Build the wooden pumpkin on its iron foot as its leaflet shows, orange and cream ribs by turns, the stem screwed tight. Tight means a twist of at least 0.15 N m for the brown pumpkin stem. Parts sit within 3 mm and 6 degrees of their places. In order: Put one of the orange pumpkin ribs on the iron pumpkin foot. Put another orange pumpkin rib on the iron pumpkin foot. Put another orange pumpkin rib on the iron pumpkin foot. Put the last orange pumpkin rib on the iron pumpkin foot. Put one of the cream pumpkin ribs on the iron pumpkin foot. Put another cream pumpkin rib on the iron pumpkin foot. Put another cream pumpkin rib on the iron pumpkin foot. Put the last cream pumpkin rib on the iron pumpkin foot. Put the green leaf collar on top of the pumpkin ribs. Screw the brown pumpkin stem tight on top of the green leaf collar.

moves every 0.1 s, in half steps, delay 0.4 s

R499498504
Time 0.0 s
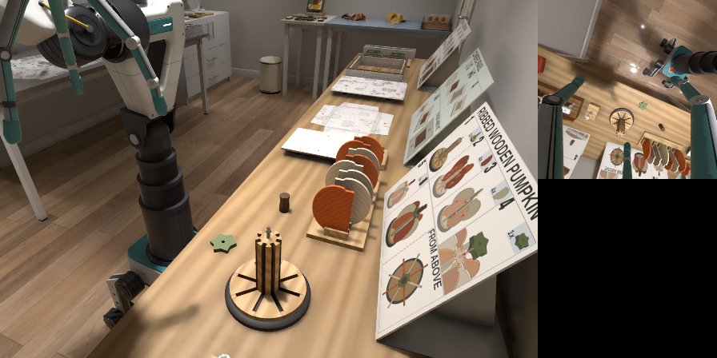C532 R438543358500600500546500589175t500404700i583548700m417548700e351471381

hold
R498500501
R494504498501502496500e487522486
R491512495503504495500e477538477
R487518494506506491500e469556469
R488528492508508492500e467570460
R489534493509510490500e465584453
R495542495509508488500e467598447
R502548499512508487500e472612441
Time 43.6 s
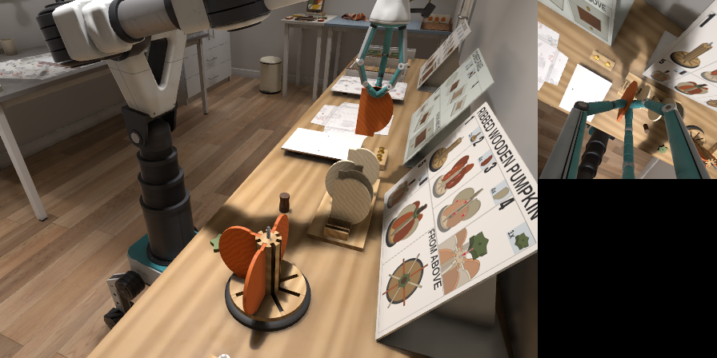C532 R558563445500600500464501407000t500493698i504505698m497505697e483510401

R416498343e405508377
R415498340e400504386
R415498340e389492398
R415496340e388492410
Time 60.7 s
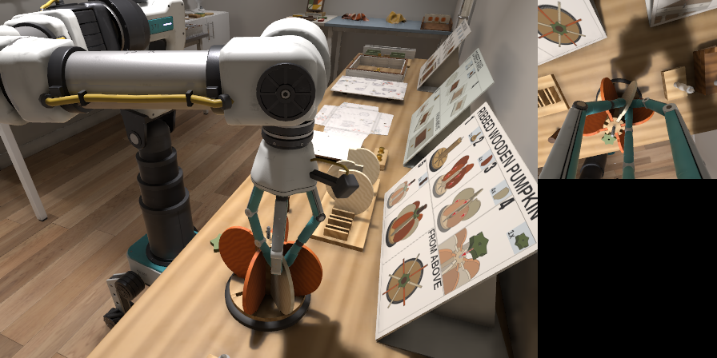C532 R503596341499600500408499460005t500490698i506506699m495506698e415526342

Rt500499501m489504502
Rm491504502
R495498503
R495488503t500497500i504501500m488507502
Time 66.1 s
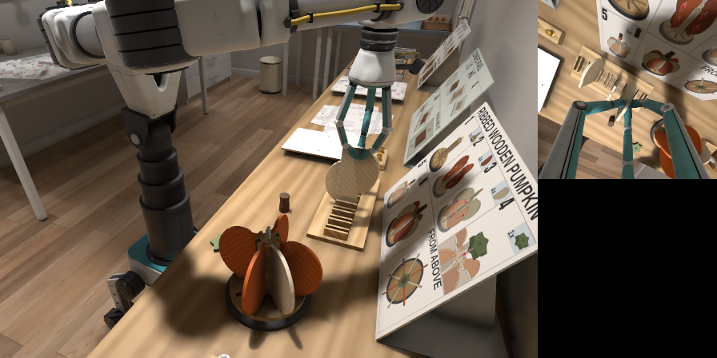C532 R543580403500600500464500407000t500491698i504503699m497503698e462519367

R439474417500460500500
R420488389500446500500e415508431
R403496368499436502500e395514422
R395496360499432502500e387514426
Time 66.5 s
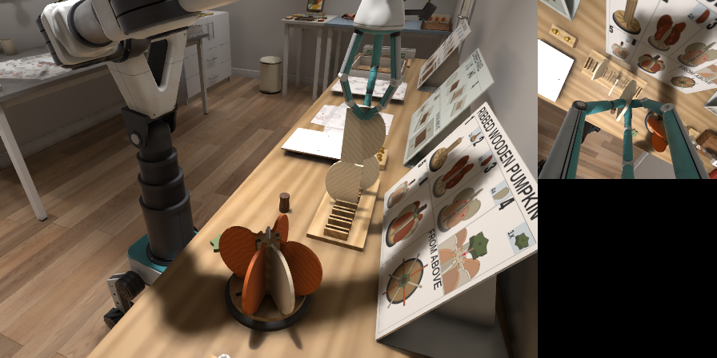C532 R541560402501600500467500406000t500491698i504503699m497503698e461509369

R395498360499430502500
R401498368499434502500
R418502391499444502500
R436506416499456502500
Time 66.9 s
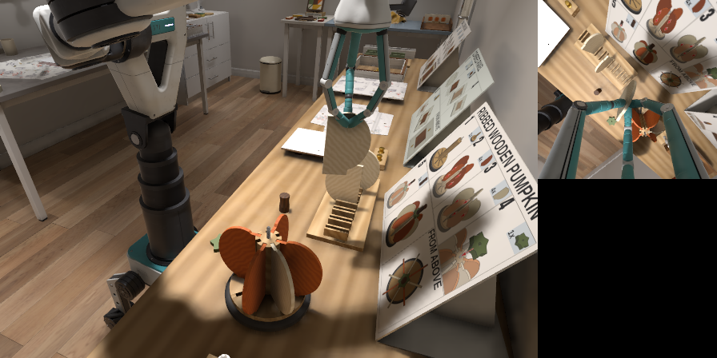C532 R529558383501600500496500400000t500491698i504503699m497503698e449509359

R461514452500472500500
R480520476
R491522494
R498520499498498501500
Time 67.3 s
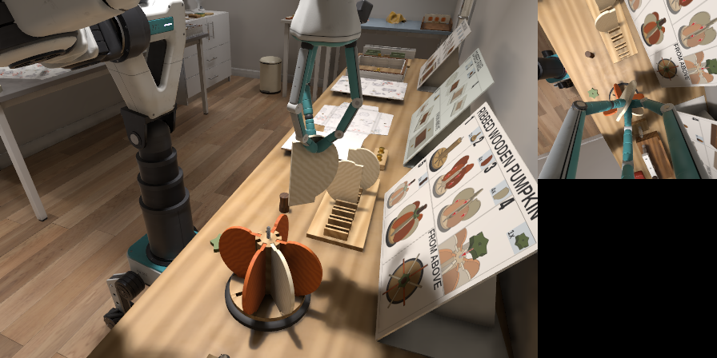C532 R515558364500600501528500404000t500491698i504503699m497503698e431512349

R499514502
R499508504
R499502504500500500500
hold
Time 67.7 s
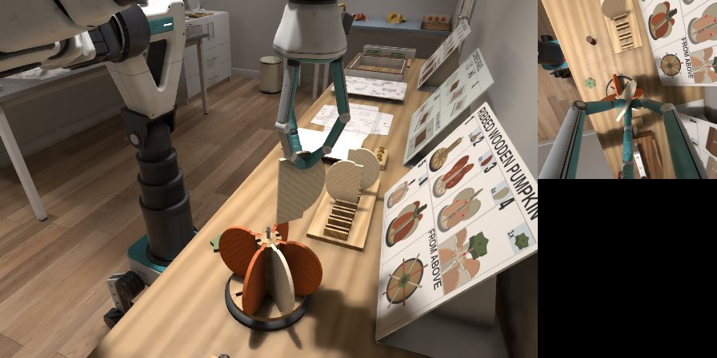C532 R510562357500600501540501408000t500491698i504503699m497503698e425515346

hold
R499498504499502498500
R498500501
R498504501497502497500
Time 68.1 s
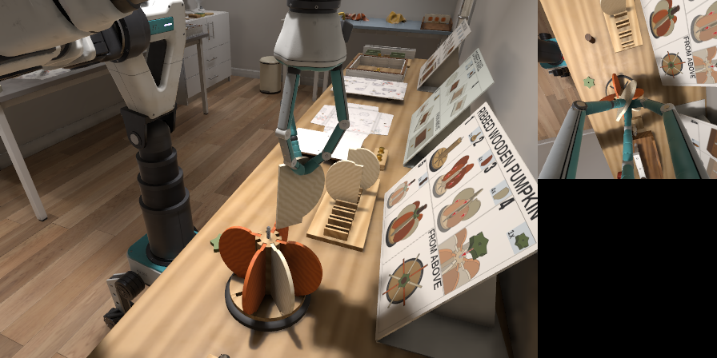C532 R510564357500600500540500408000t500491698i504503699m497503698e425516346

R498506501497502497500
R498510501
R498512501
R498514501
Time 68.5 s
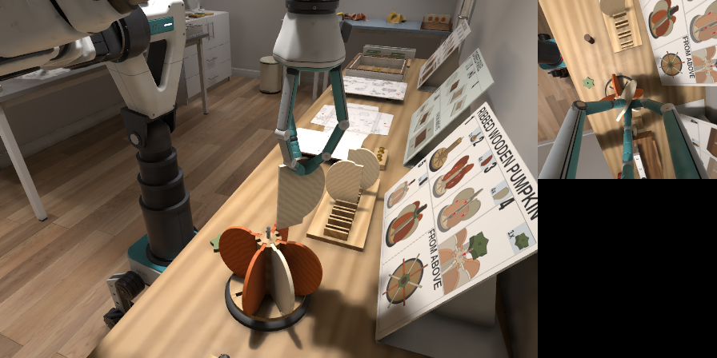C532 R510564357501600500540500408000t500491698i504503699m497503698e425516346

R499512502
hold
hold
hold
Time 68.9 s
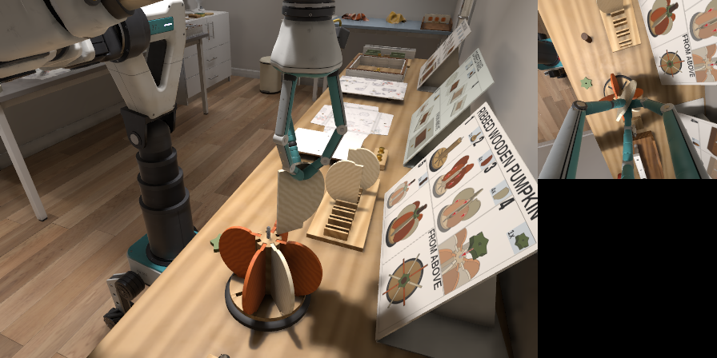C532 R510566357502600498539498408000t500491698i504503699m497503698e423517345

hold
R499510504
R499526504
R499556504
R499580504499500502500
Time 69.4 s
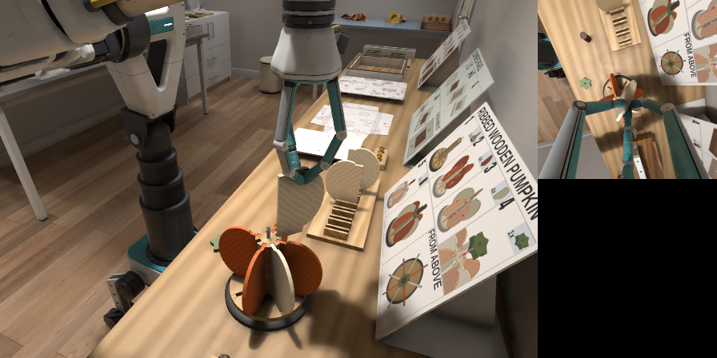C532 R510568356502600498539498408000t500491698i504503699m497503698e423517345

R497596503e494536492
R498598501e489532493
R498584501e493532494
R497566503498500499500e491526495
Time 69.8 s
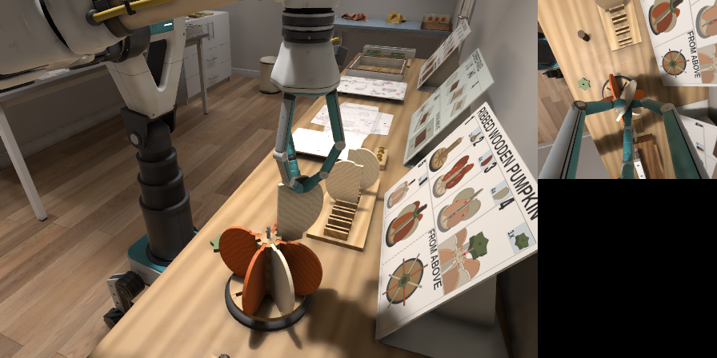C532 R510573356502600498539498408000t500491698i504503699m497503698e423519345

R499546504
R499532504
R499522502
R499516504
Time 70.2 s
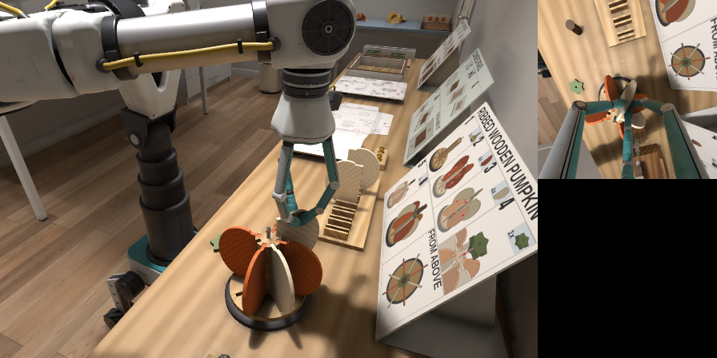C532 R509588356501600498539498408000t500491698i504503699m497503698e422524344

R499512504
R499506504
hold
hold
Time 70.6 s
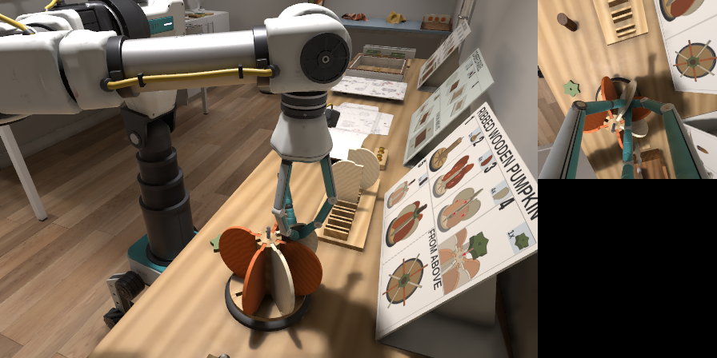C532 R509594356501600497539497408000t500491698i504503699m497503698e421527343

Rt500522491i472483484m528483484
Rt500508498i490494496m510494496
Rt500499500i501500500m499500500
R499500502t500499500i501500500m499500500
R499500502t500499500i501500500m499500500
Rt500499499i501501499m499501499
Rt500495500i506503500m494503500
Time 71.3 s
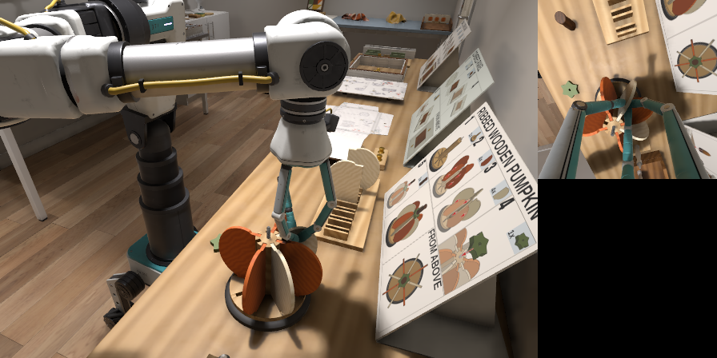C532 R509596356501600497539497408002t500490698i504504699m496504699e421528343

Rt500491500i508504500m489505500
Rt500493501i507503500m487506501
Rt500498501i504502500m490505501
Rt500502501m490506502
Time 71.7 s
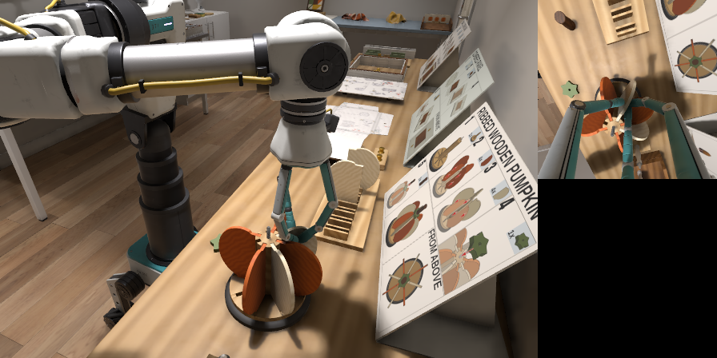C532 R509596356501600497539497408006t500487698i507505699m495505698e421528343

R498498499t500503501m490506503
R499496498t500498500i504502500m487508503
R499482496t500497500m487508503
R497466497m486509503
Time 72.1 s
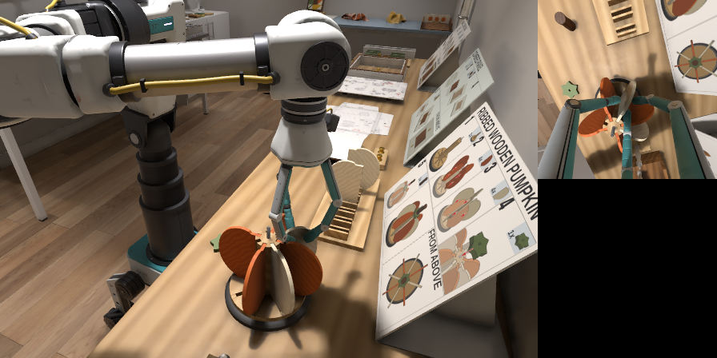C532 R510596357501600497539497408022t500480699i515509699m487507697e421528343

R498442499m487510503
R501428504500504500500
R512432526500510500500
R526450550500518500500t500502500i498499500m503498499
R544472589500532500500m511493499
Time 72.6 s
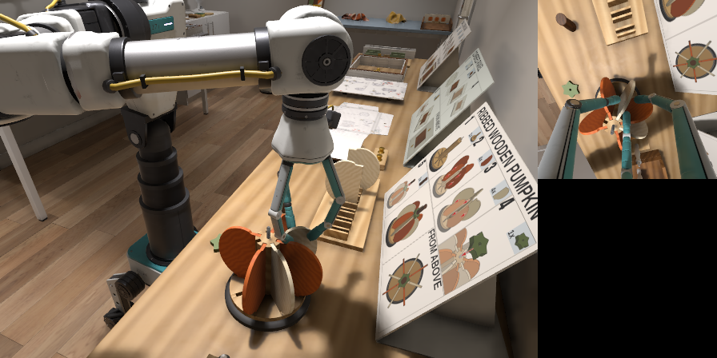C532 R510595357501600497539497408029t500479699i518511699m482508698e422527343

R561486618502544501500t500504499i495497499m508495498
R575492644502552499500t500515495i482490493m519489493e601484542
R582496659502558499500t500501501i499500501m503498500
R584496664502560499500t500501501i499499501m504498500
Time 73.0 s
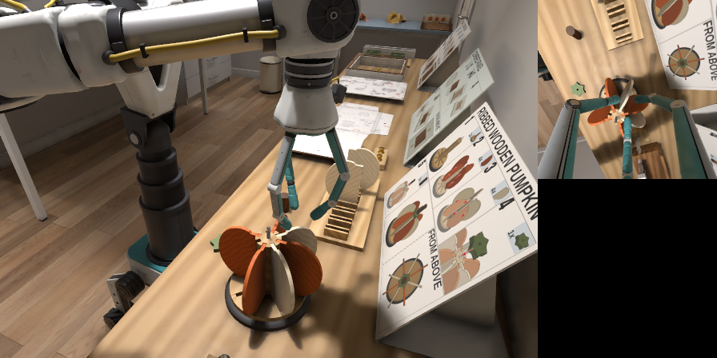C532 R511584359501600498535497406037t500479699i518511699m472517701e424523344

R584498666502562499500t500493503i509505504m496502503
R579500654502558499500
R570506639502552499500m498501501
R554516608502540499500t500499500
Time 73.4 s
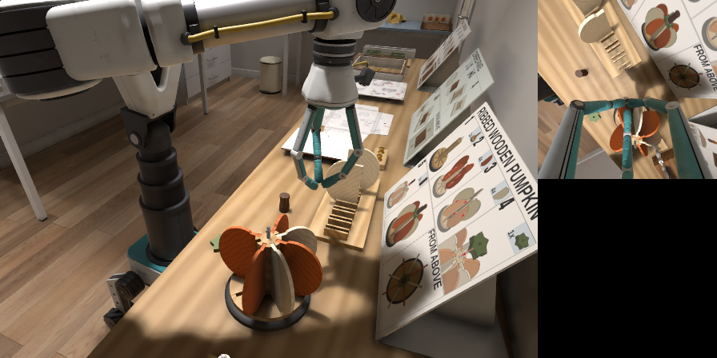C532 R522583379500600498509498400008t500489697i506504696m489507696e439521351

R537526576502528499500
R520530543501516498500
R507528521
R500518508
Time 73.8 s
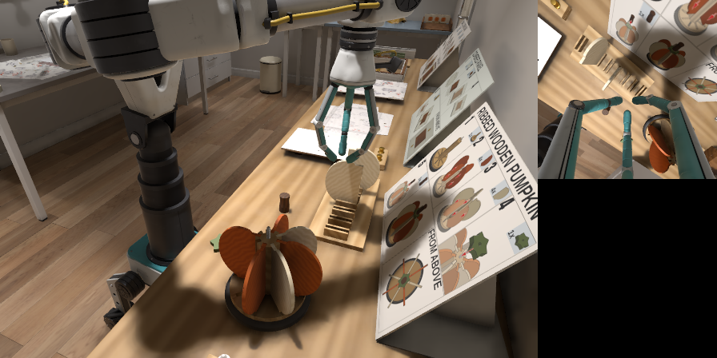C532 R534583402500600499480499402022t500483700i515509699m485509699e458519363

hold
hold
R499498502500500500500
R499498502
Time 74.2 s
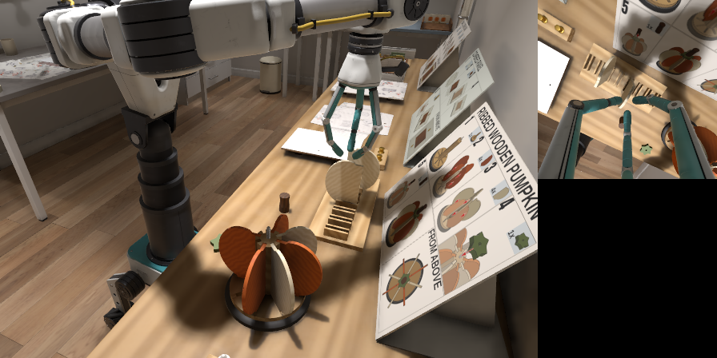C532 R540587414500600500464500407023t500482700i515509700m485509699e464521368

hold
hold
R499500502
R499504502
R499514502
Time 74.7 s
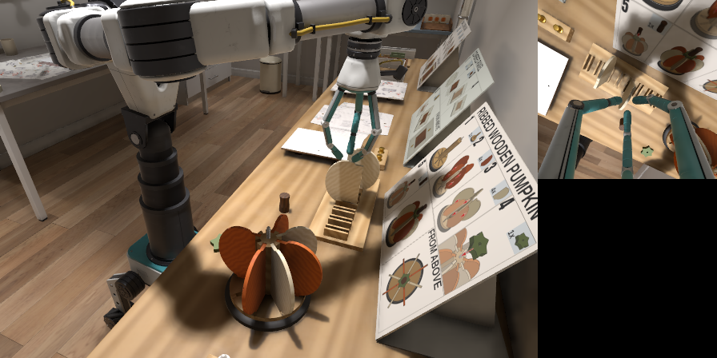C532 R540589414500600500464500407023t500482700i515509700m485509699e464522368

R498522501
R498530501
R498532501t500503500i498498500m502499500
R499526504t500506500i496497500m504498500
R499518504i496497500
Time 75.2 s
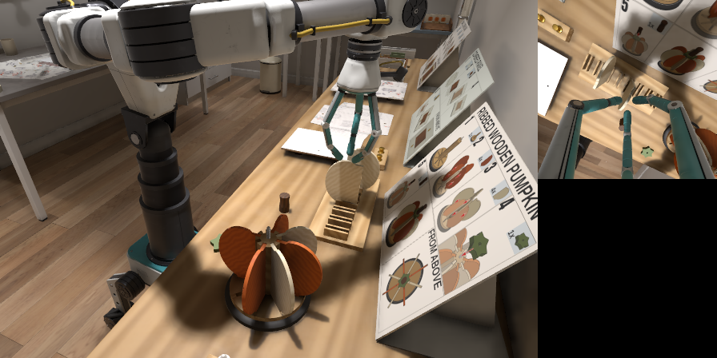C532 R540590414500600500464500407023t500482700i515509700m485509699e464522368

Rt500506500i495498500m504498500
Rt500506500i495498500m504498500
Rt500502500i495497500m504498500
Rt500500499i501499499m504497500
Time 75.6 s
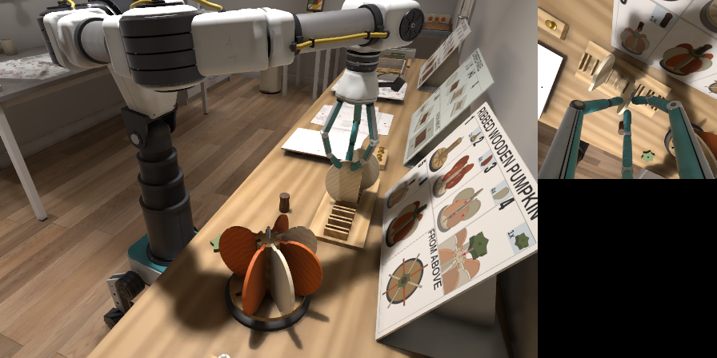C532 R540595414500600500464500407018t500485700i513507700m486508699e464525368

Rm504496500
Ri502500500m504496500
R499492502t500501500m505496500
R499482502t500507497i493496497m508494496
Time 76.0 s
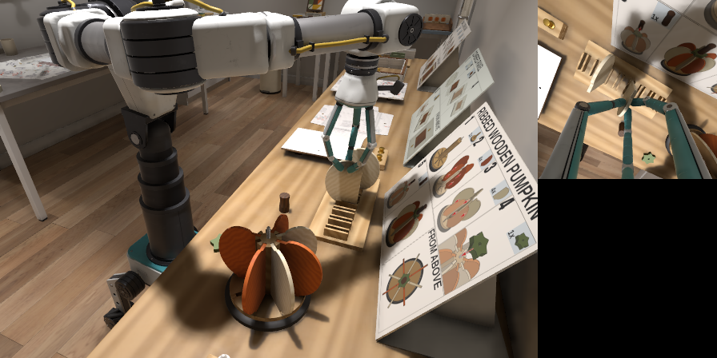C532 R540596414500600500464500407008t500490700i508506700m491507700e464526368

R499456502t500519492i478487489m521486488
R499420504t500531486i466480481m532479479
R499382504t500532485i465479479m534476477e501438513
R499352504
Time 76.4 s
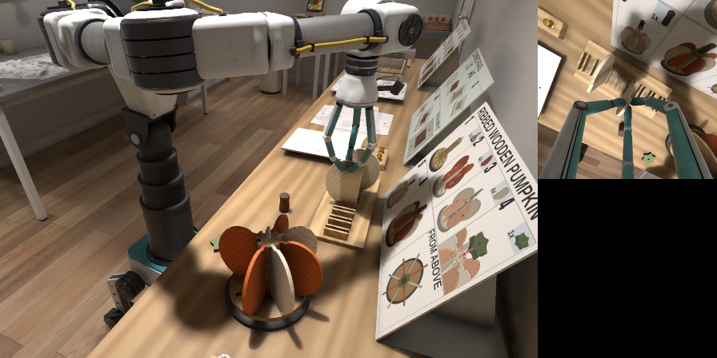C532 R540596414500600500464500407008t500488700i510506700m495504700e464526368

R498344501t500530486m535477476
R496358501
R484390490499506502500
R468428473499514502500
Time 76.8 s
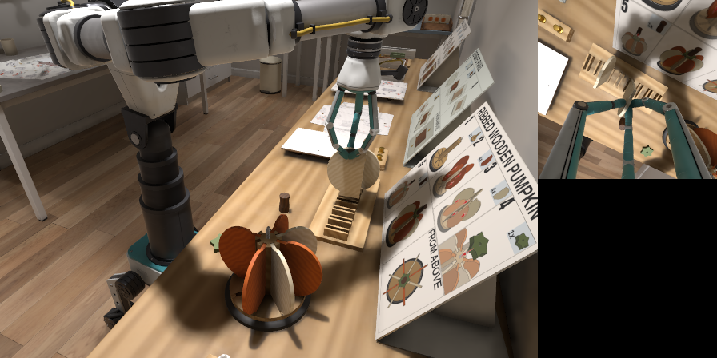C532 R540588414500600500464500407000t500491698i505504697m498504699e464521368

R443460443499528502500
R416482413500540500500
R395492391500550500500
R379498378500556500500
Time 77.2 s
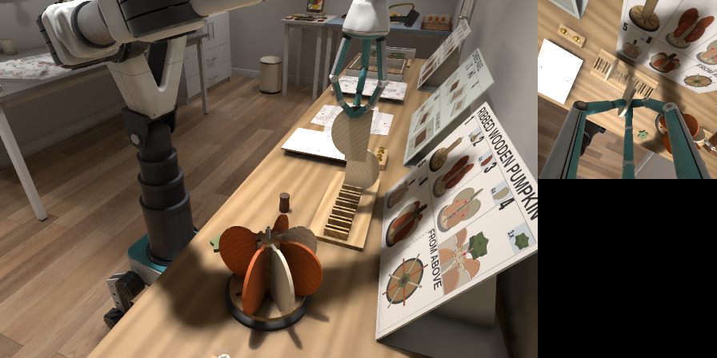C532 R540563414500600500463500407000t500492698i505504697m498504698e463509371

R375498373500558500500
R373498371499560502500e354518426
R377498374499558502500e357518439
R383498381499556502500e366520451
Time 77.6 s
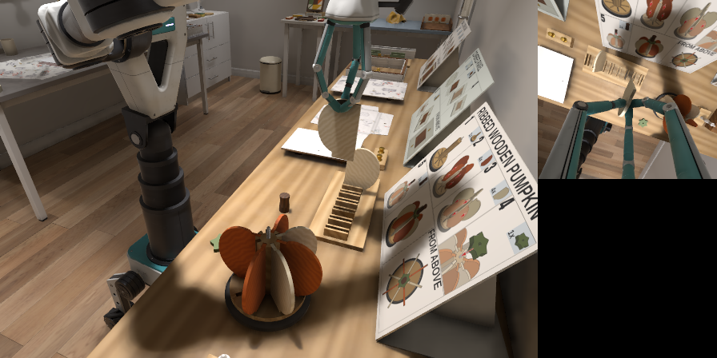C532 R528558402500600500446500416000t500492698i505504697m498504698e452508361

R398500400499548502500e383520464
R421506425499538502500
R448512453499524502500
R473520476
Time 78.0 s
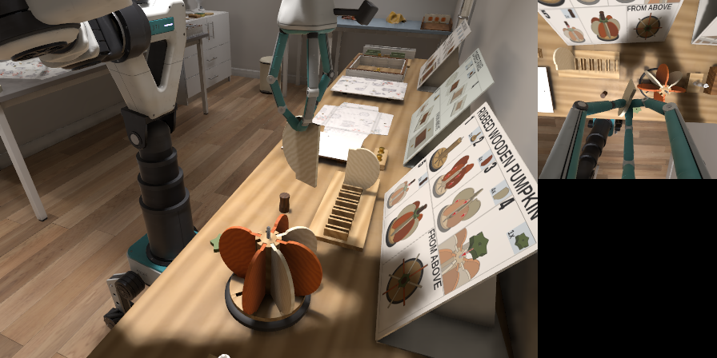C532 R508558380501600500422501438000t500492698i505504697m498504698e429511348

R489522493499506502500
R498520499
R499514502
R499508502
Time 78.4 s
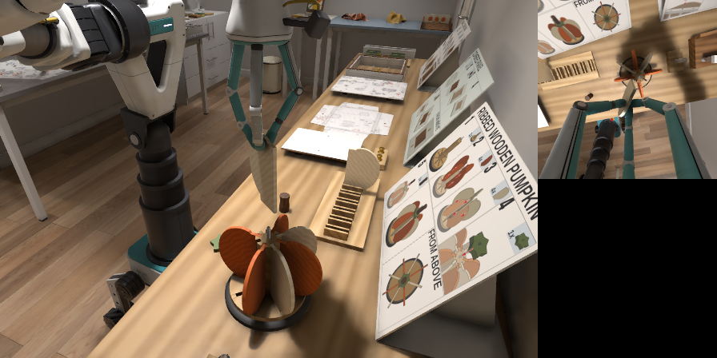C532 R494559365501600500409501458000t500492698i505504697m499504698e412514343

hold
R499500504
hold
hold
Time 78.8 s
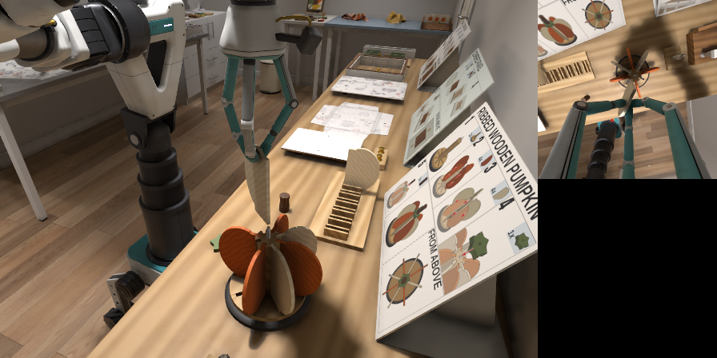C532 R493563364500600500408500460000t500492698i505504697m499504698e410515343

R499498504500504500500
R499500504499510502500
R499504504499514502500
R499508504499514504500
R499510504499510502500
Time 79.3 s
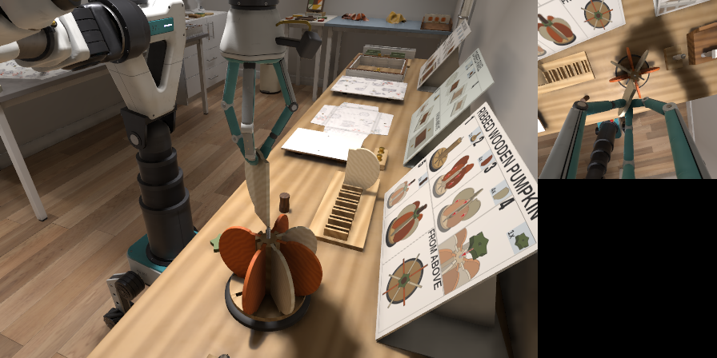C532 R493564364500600500408500460000t500492698i505504697m499504698e410516343

R499512504
R499512504
R499510504500502500500
R499506504
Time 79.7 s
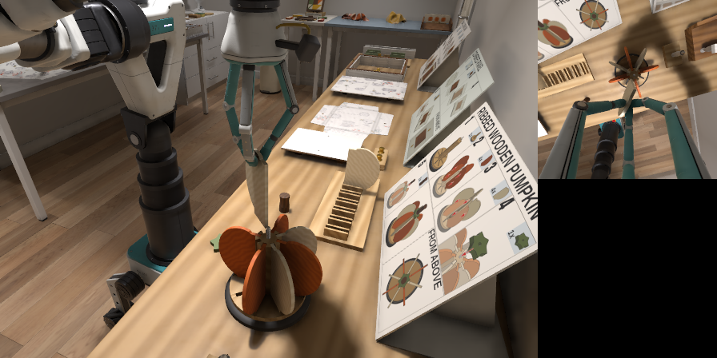C532 R493565364499600500406499466000t500492698i505504697m499504698e411516343

hold
hold
hold
R499510504
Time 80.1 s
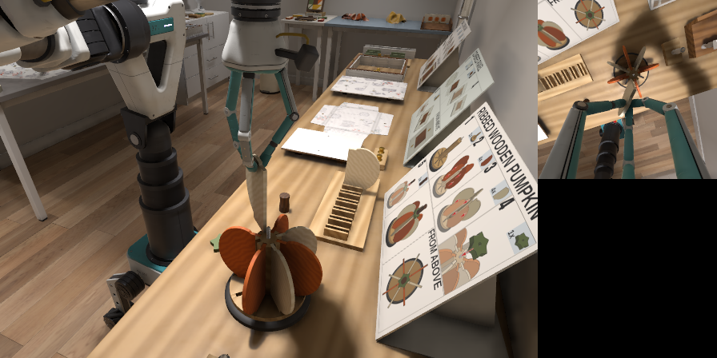C532 R493567364498600500405498468000t500492698i505504697m499504698e411517342

R499526504
R499556502
R499580502
R499594502
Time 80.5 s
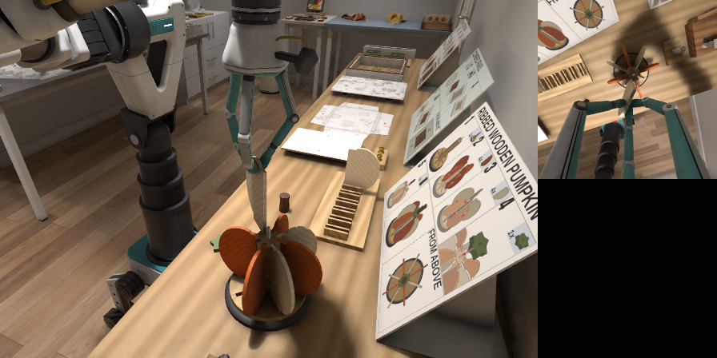C532 R493568364498600500405498469000t500492698i505504697m499504698e411517342

R498596501498500499500e483532493
R498584501
R499568502
R499548504
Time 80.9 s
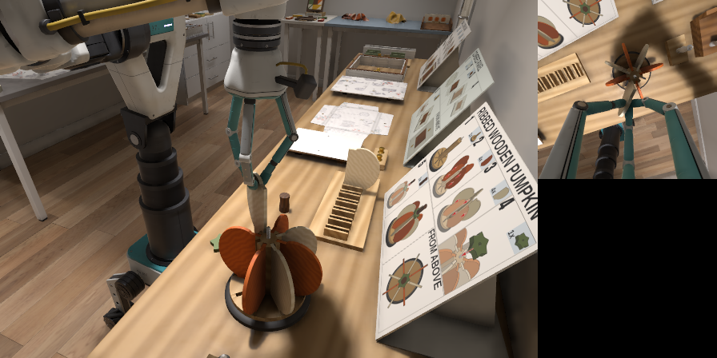C532 R493575364498600500405498469000t500492698i505504697m499504698e410520342

R501532504
R499520504
R499516504
R499512502
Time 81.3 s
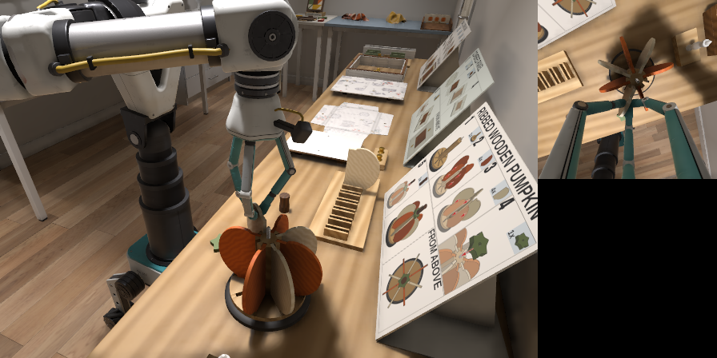C532 R493590364498600500405498469000t500492698i505504697m499504698e409524341

R499508502
hold
hold
hold
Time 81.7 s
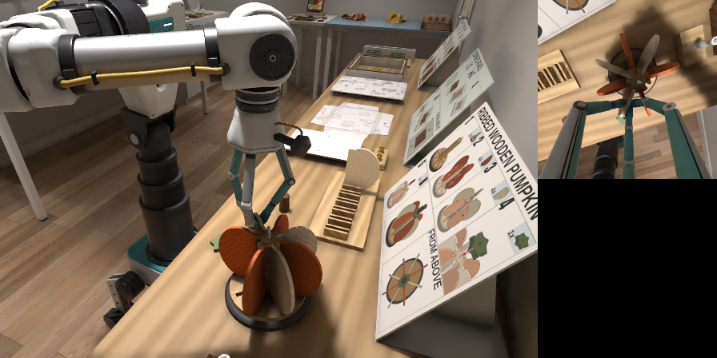C532 R493595364498600499405498469000t500492698i505504697m499504698e409526341

Rt500515494i482489491m518487490
Rt500500501i500500501m500500501
Rt500499500i501500500m499500500
Rt500499500i501500500m499501500
Rt500499499i501500499m499500499
Rt500498499i502501499m499501499
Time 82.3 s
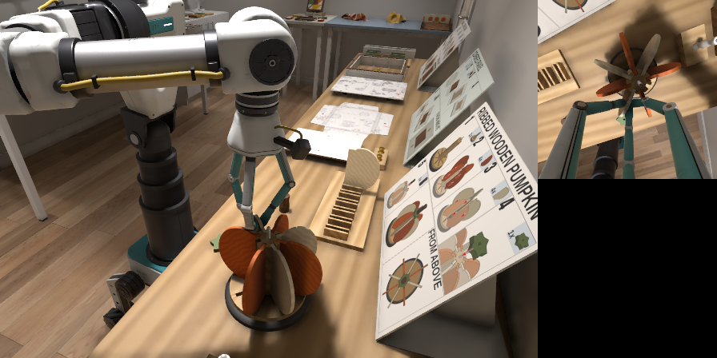C532 R493596364498600499405498469001t500491698i505504697m498505698e408527341

Rt500493500i507504501m491504500
Rt500492501i510505502m490503501
Rt500496502i512506503
Rt500500501i512506503m496500500
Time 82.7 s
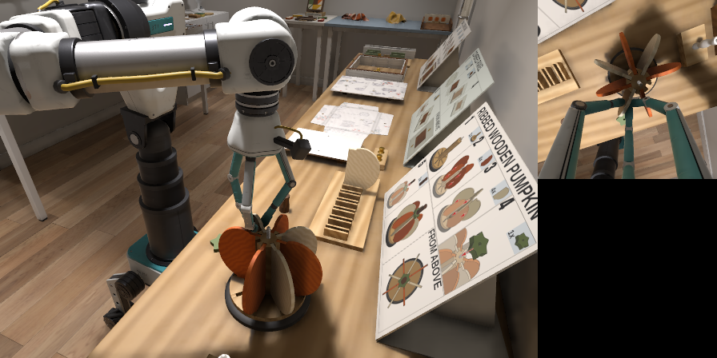C532 R493596364498600499405498469006t500488698i507505697m496506699e408527341

Ri512506503m498500500
R494498498i513507504
R494490498t500497500i517509503m496502500
R495476497i517510503
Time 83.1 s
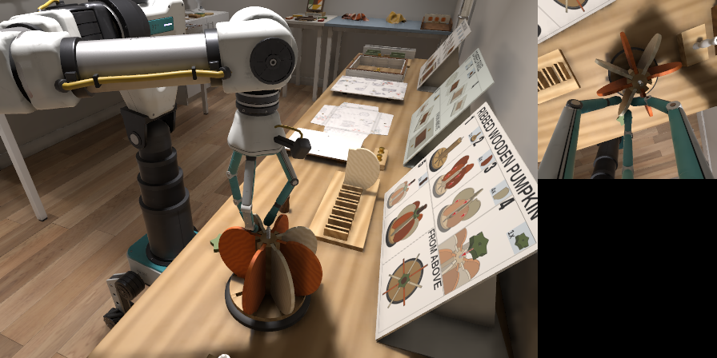C532 R493596364498600499405498469019t500481699i511506697m486509700e409527341

R497456497t500497500i516512503
R498432499i509509502
R509426513500496500500i508509502
R525438531500490500500i497500500
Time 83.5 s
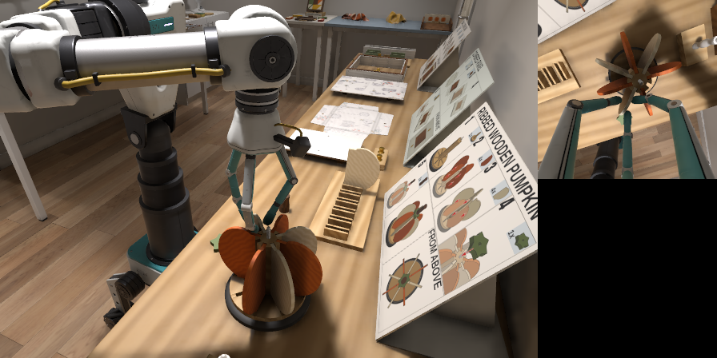C532 R493595364498600499405498468027t500480699i518506699m483510699e408527341

R552460560500478500500t500502500i493495499m502499500e561476512
R580480588500468500500t500501500i496497498m501499500
R600490612500458500500t500510497i488492495m512493496
R615496628501452498500t500502500i497498499m501499500
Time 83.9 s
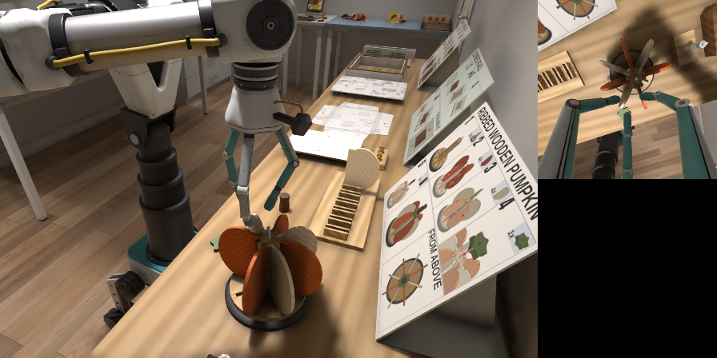C532 R492587364498600500405498468039t500478699i529517701m481511699e408524341

R621498636501448498500t500500501i498499501m499500501
R624498639501446498500i500500502e643492568
R625498637501446498500i497498501e642492580
R625498637501446496500t500508497i491495497m510495497e637490591
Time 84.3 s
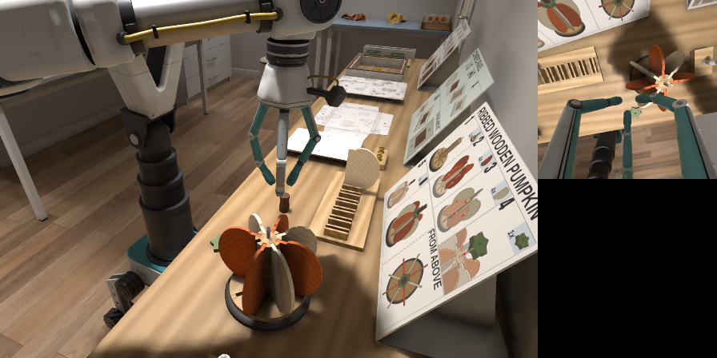C532 R505582378498600499413498451020t500485698i518510697m488507697e422520344

R623498637501448496500t500500499i498499500m500501500
R621498634501448496500t500498501m498501501
R610502623501454496500
R592512605501460498500
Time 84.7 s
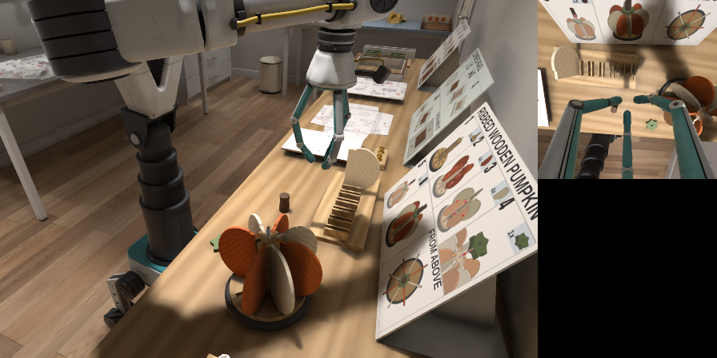C532 R526582400498600499431498428024t500482700i516509699m485509699e447518355

R566522578501470498500
R541528548501480498500
R520528524
R508522510
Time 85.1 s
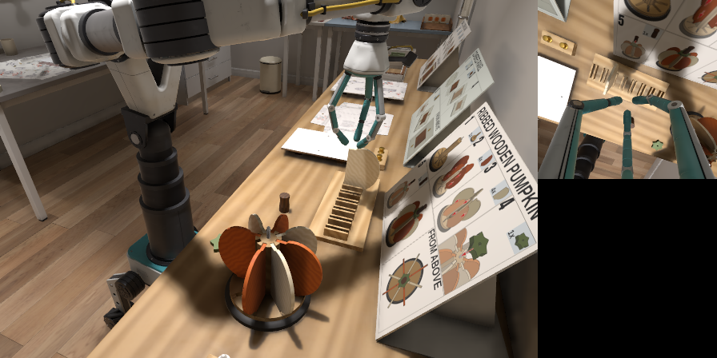C532 R543582418499600500451499413022t500482700i515509699m485509700e468518373

R501514504
hold
hold
hold
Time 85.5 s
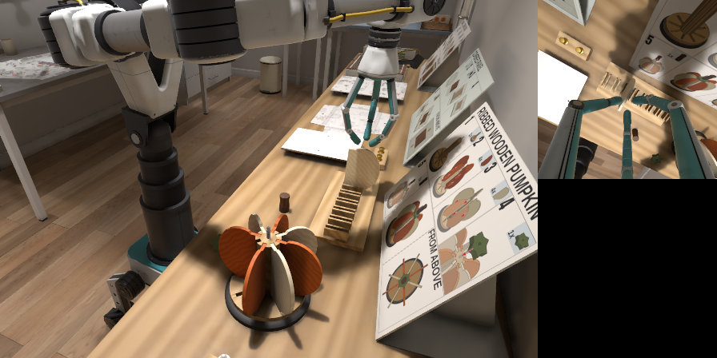C532 R552587429500600500464500407022t500482700i515509699m485509700e476520383

R499500504
R499506504
R499514504
R499522504
R499528502
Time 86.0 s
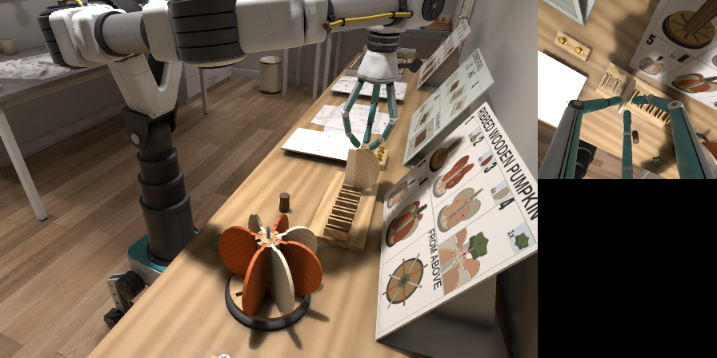C532 R552589429500600500464500407022t500482700i515509699m485509700e476521383

R499530502t500504500i498499500m503499500
R499526502t500506500i496498500m505497500
R499518502t500506500
Rt500506500i496498500m505497500
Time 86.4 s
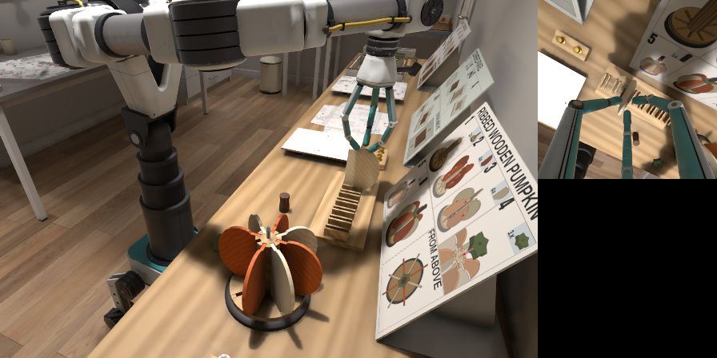C532 R552591429500600500464500407022t500482700i515509699m485509700e476522383

R499502504t500506500i496498500m505497500
Rt500501500i496497500m501500500
Rt500500499i496497500
Ri496496500
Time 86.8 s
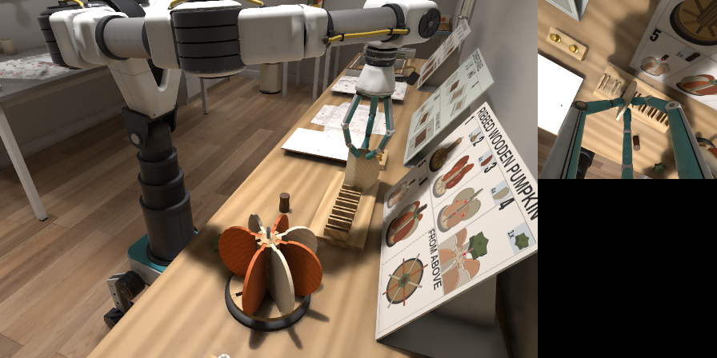C532 R552596429500600500464500407012t500488700i511507699m489506700e476525382

Ri495496499
R498492501i498498499m501498499
R498482501t500513495i485490493m515490493
R499456502t500525489i472482483m529482484
